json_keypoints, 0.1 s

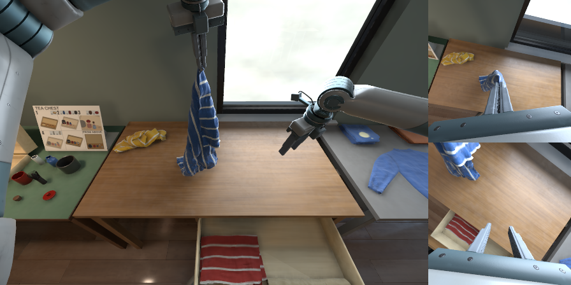R 559 -289 1119, 17 8 -98, 47 -88 1, 50. L 691 41 1388, 38 -1 -93, 31 -94 14, 3. Base. Head 0 45. Camera 138 -2 1579, 70 0 -71, 0 -100 0
{"right": {"points": [538.4, -299.2, 1236.7, 542.1, -258.3, 1118.6, 575.2, -319.8, 1119.0]}, "left": {"points": [645.6, 42.4, 1499.6, 694.2, 30.5, 1390.0, 687.1, 52.0, 1386.9]}, "base": [0.0, 0.0, 0.000], "head": [0.001, 0.787]}

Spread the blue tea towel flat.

{"right": {"points": [532.8, -281.8, 1235.4, 552.3, -232.8, 1122.1, 584.3, -295.0, 1122.3]}, "left": {"points": [656.8, 40.9, 1524.9, 710.9, 28.9, 1417.7, 700.6, 50.9, 1412.9]}, "base": [0.0, 0.1, 0.000], "head": [0.001, 0.784]}
